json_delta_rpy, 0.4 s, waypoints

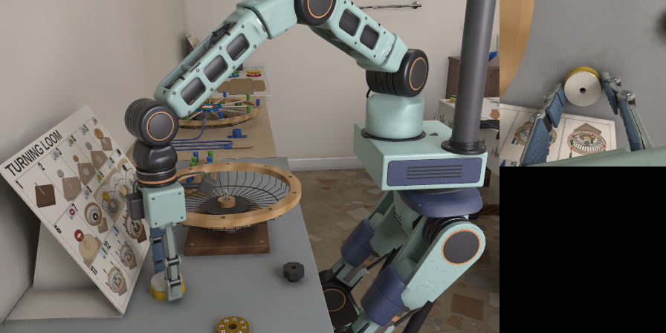R 529 376 26, 1 0 -100, -43 90 0, 58. Base. Camera 384 1102 487, -1 -94 -34, -100 2 -3

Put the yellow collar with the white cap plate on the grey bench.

{"arm": {"position": {"x": 0.0, "y": -0.1, "z": -0.1}, "grip": 0.52}}
